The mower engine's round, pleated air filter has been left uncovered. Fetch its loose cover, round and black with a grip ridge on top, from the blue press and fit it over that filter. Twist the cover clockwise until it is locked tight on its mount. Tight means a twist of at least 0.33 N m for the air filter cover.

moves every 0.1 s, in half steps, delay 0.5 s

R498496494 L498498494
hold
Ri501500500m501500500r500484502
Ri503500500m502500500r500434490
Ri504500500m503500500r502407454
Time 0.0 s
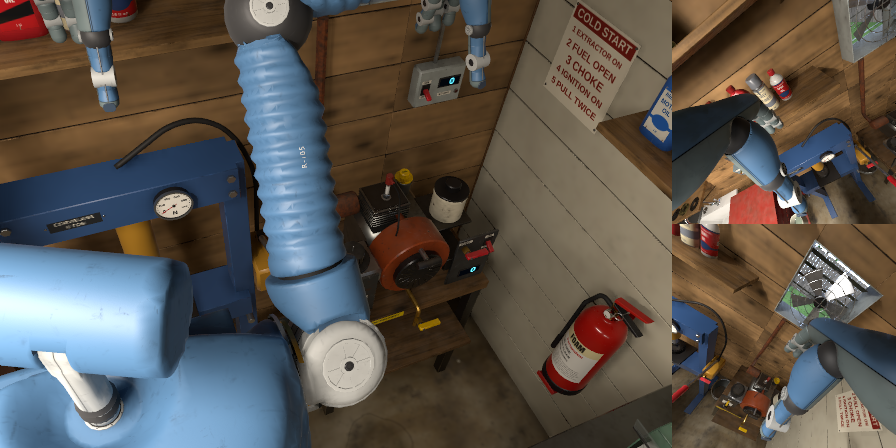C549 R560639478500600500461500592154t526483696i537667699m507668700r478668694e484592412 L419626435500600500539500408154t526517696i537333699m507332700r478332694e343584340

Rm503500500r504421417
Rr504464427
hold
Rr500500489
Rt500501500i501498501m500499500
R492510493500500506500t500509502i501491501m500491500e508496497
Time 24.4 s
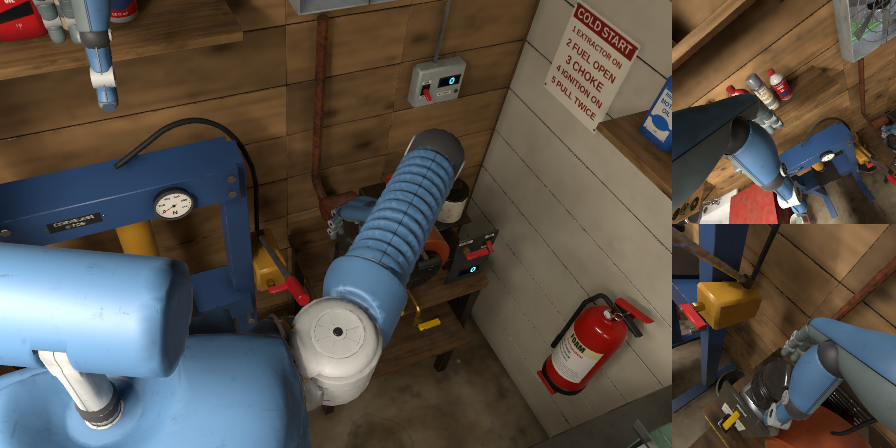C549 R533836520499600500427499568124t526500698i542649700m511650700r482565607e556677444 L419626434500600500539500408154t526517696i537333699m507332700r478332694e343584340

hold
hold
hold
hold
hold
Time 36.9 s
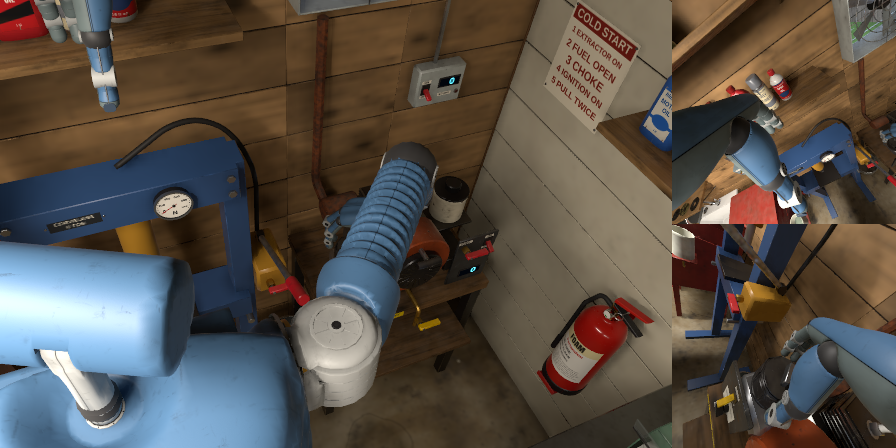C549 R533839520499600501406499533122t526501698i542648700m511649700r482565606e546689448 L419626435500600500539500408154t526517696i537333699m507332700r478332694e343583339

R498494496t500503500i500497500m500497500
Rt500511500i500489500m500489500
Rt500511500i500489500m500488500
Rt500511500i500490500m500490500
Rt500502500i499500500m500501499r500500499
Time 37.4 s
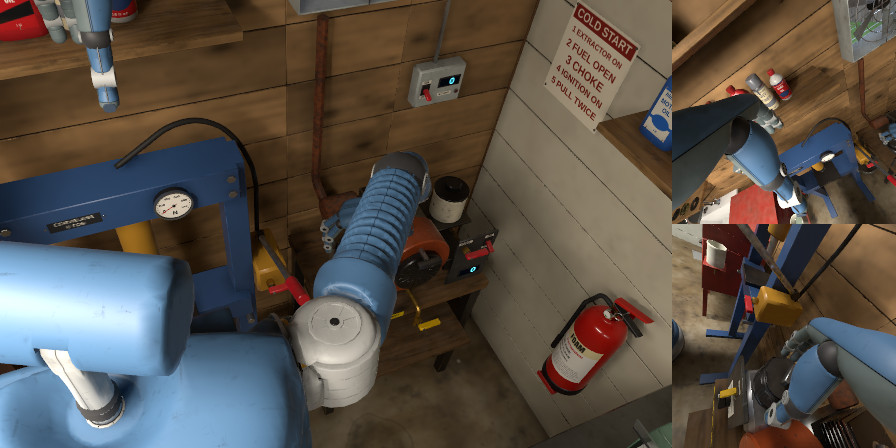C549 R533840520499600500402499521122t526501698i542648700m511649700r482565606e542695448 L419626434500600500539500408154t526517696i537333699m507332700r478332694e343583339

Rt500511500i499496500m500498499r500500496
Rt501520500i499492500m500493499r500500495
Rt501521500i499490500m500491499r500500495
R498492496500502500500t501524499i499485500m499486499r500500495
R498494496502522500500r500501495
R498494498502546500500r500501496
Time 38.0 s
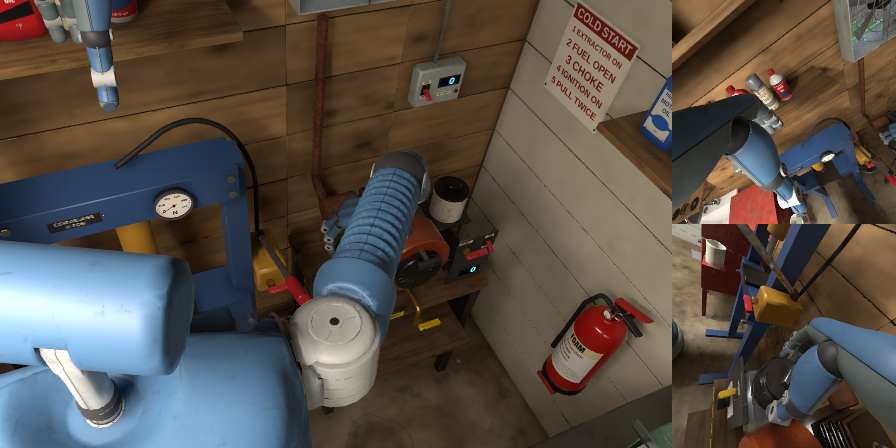C549 R533840520499600500402499522105t527509698i542640700m511639700r482565606e542695448 L418626435500600500539500408154t526517696i537333699m507332700r478332694e343583339

R500494498502574500500r500501496e538436496
R502494500502592500500r500501496
R502494498500590500500e567446478
R502494496500568500500m500489499r500501497
R504494496500542502500t499525499r500502497
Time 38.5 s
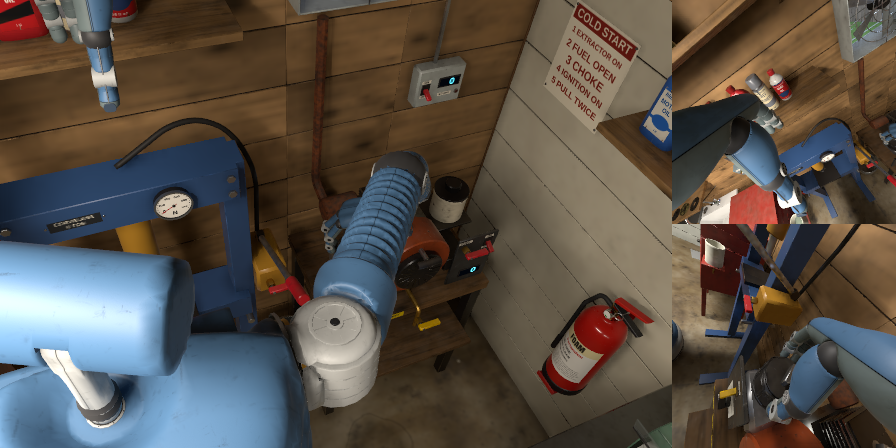C549 R533840520499600500403500524103t526511698i542640700m511639699r482565598e542694448 L419626435500600500539500408154t526517696i537333699m507332700r478332694e343583339

R504494496500526502500
R502494496500520500500
R502494496502520500500
R502494496502520500500
R504494496502520500500
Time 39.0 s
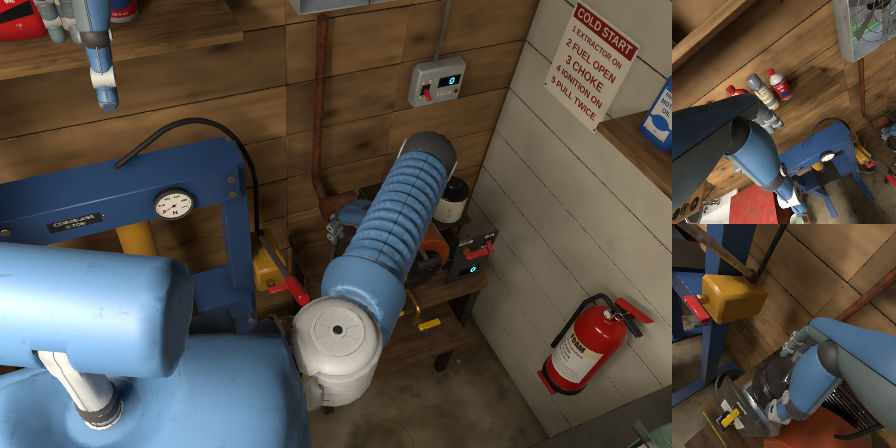C549 R532840520500600500431500573103t528510698i542640700m511638700r481567593e555679445 L419626434500600500539500408154t526517696i537333699m507332700r478332694e343583340

R504494494500520500500
R499494492500518500500
R500494494500520500500e492504504
R499494492502520500500e473494516
R498494494500520498500e454490527
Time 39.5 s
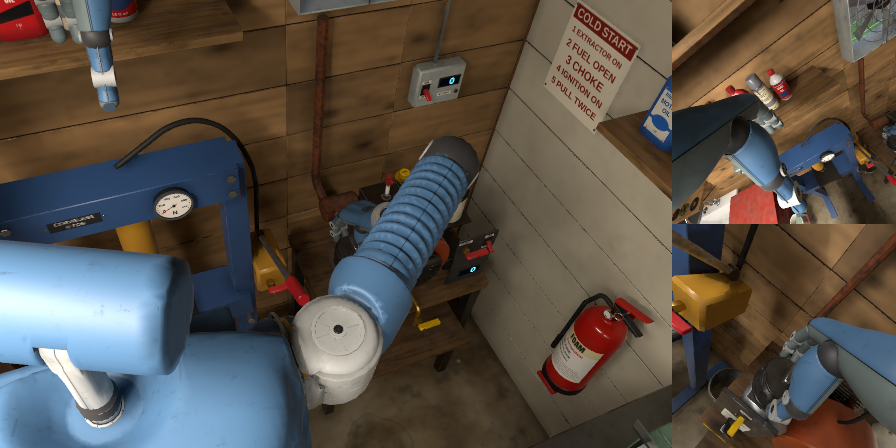C549 R532840520500600500445500584103t527510698i543639700m511638700r481568590e564679441 L418626435500600500539500408154t526517696i537333699m507332700r478332694e343583340

R500496494500524498500
R500496494500532498500e389476551 Le511508515
R502494496500542498500
R502494496500548496500
R502494498500552496500
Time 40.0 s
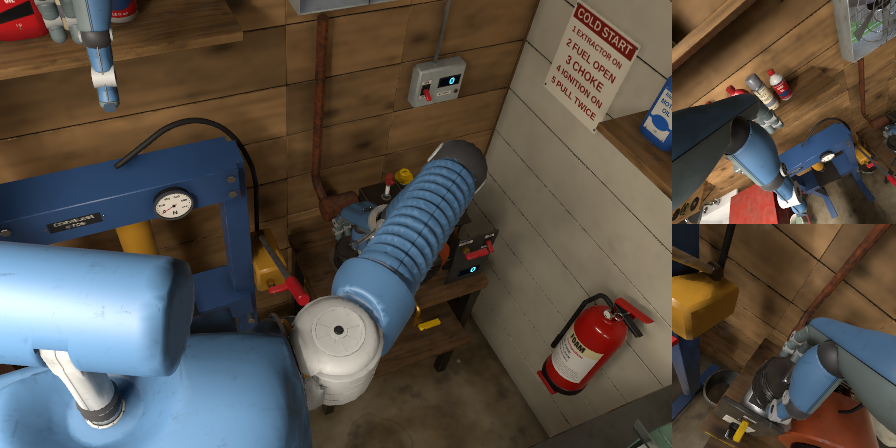C549 R532840520499600500458500591103t527510698i543640700m511638700r481568590e565678440 L419626435500600500539500408154t526517696i537333699m507332700r478332694e343583339

R502494496500554494500
R504494496500560494500
R504494496500568496500
R504494496498572496500
R504494496498570496500
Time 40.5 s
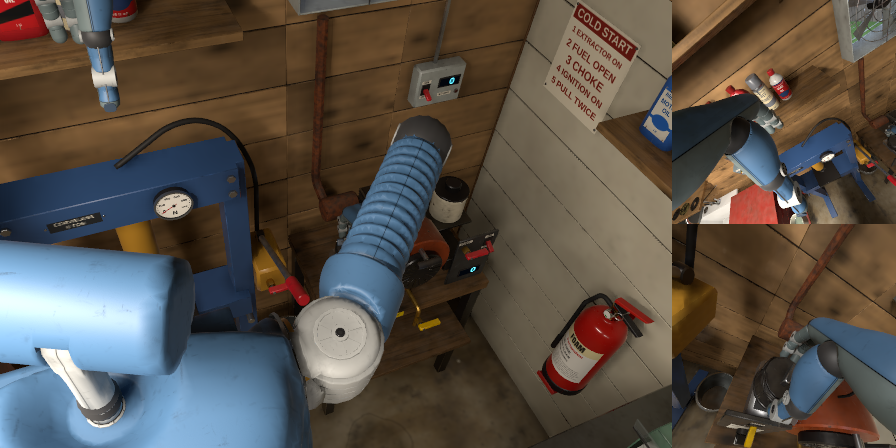C549 R532840520498600500482499598103t526511698i543640700m511639700r481568590e546672448 L419626435500600500539500408154t526517696i537333699m507332700r478332694e343583339

R504494496498564494500
R504494494498558494500
R504494494498554494500
R506494494498554496500
R505496492498552496500
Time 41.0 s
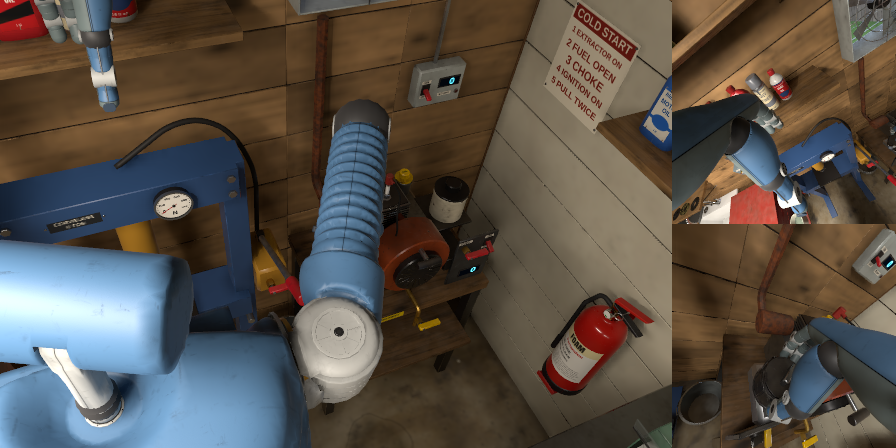C549 R532840520498600501527500596103t527511698i543640700m512639700r481568590e519670454 L419626435500600500539500408154t526517696i537333699m507332700r478332694e343583339

R503494492498550496500
R502494494500546496500t495525499e314662410
R500494494500546496500
R500494494500546496500
R499494492500546496500
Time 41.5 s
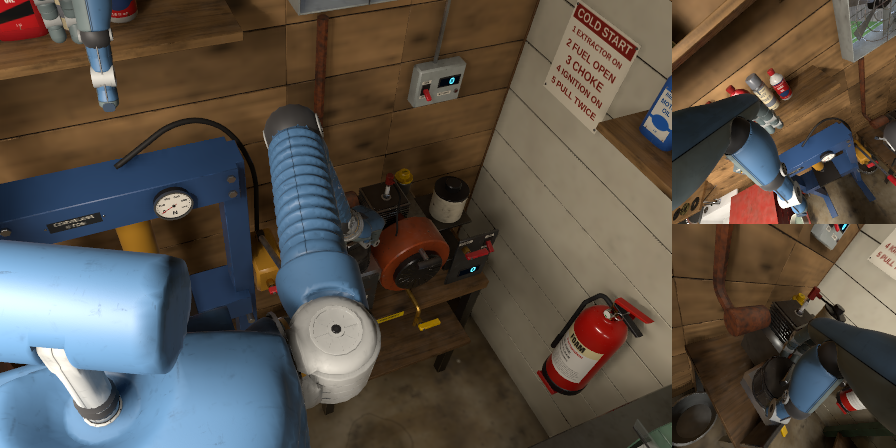C549 R533840520499600500565501576103t529510698i543640700m512638700r481568590e487675452 L418626435500600500539500408154t526517696i537333699m507332700r478332694e344583339

R499494492500554496500
R499496490498566496500
R501494490498570498500
R501494488498560498500
R501494488498544500500
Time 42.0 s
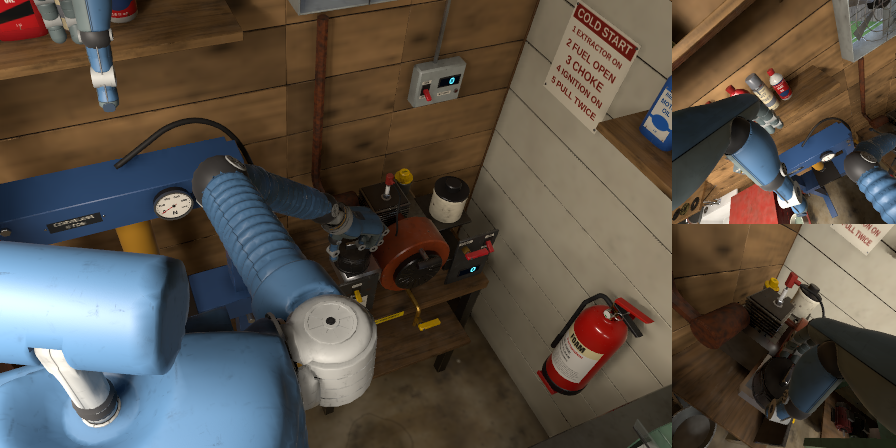C549 R533840520498600500588501548103t528509698i543639700m512637700r481568590e455699438 L418626435500600500539500408154t526517696i537333699m507332700r478332694e344583340

Rt504525499i496488500r500501500
R501494486498514500500t509524499m499487498
Rt512524499
L497496492
Rt512524499
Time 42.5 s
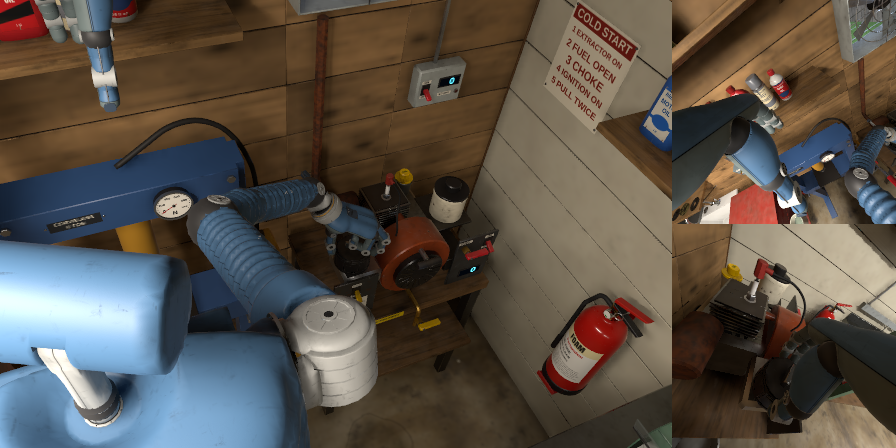C549 R533840521500600500600500507102t523510698i544639700m512638700r481568590e453716431 L419626435500600500539500408154t526517696i537333699m507332700r478332694e344583339

Rt509519500i496490500m499489499
Rt503507501i498496500m499496500
Rt498499500i500501500m500501500
Rt498498500i500502500m500502500
R499496490t497498500i500503500m500504500
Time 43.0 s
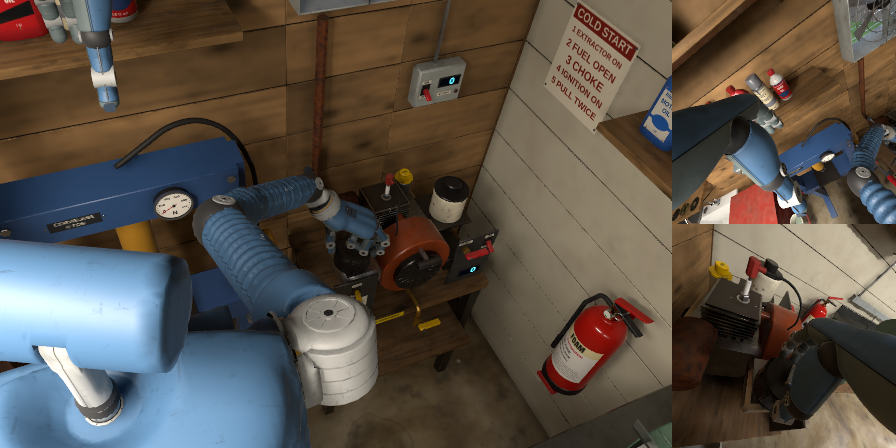C549 R533840521501600500600499500102t521511698i546638700m513639700r481569590e455717432 L419626435500600500539500408154t526517696i537333699m507332700r478332694e343583339

Rt498498500i500503500m500505500
Rt501491500i498510500m500509500r500497506
Rt504491500i497508500m499508500r500498508
Rt505494500i497505500r500498508
Rt504499500i498501500r500499509
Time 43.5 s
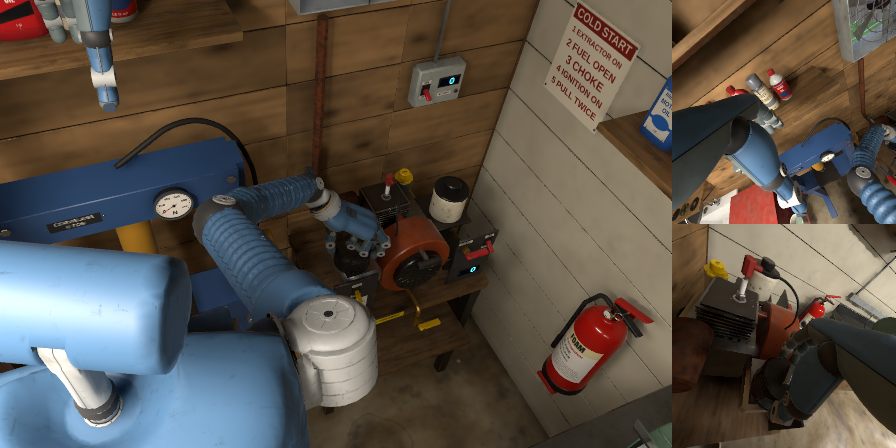C549 R533839520500600500600500497106t522508698i546640700m512640700r481569590e455717432 L419626434500600500539500408154t526517696i537333699m507332700r478332694e344583339

R498492496r500498507
R498474496i499500500r500498506
R500450496r500499503
R506412494
R513382491e474434508
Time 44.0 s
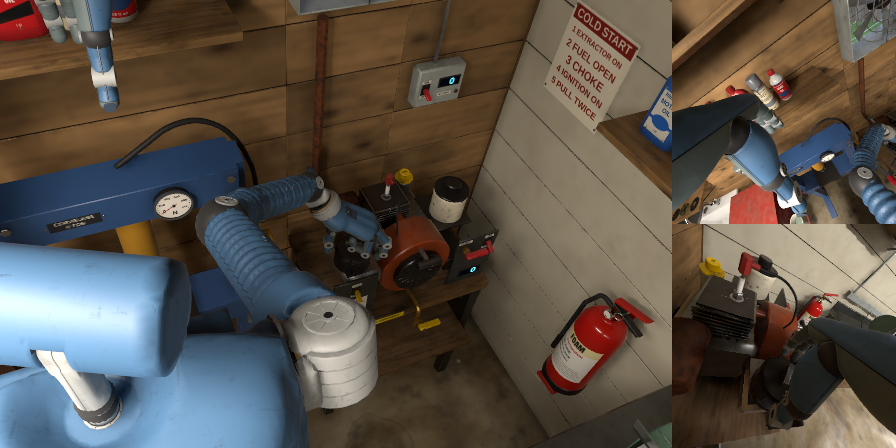C549 R533840520500600499600499496126t524499698i543650700m512650700r482567598e456718433 L419626435500600500539500408154t526517696i537333699m507332700r478332694e344584340

R525364486e475422510
R537362482e483422511
R551374475e495428516
R560388470e505436518
R564412470e511452515
